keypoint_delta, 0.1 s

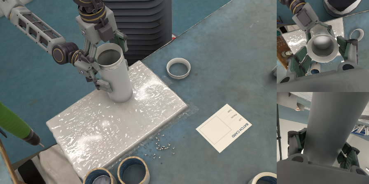R -149 630 473, 85 -1 -53, 53 0 85, 89. L -156 526 478, 0 100 1, 77 -1 64, 88. Camera 742, -10 84 54, 99 12 0

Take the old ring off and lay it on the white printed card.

R500500500505500508495499492 L501500500464501518536501482
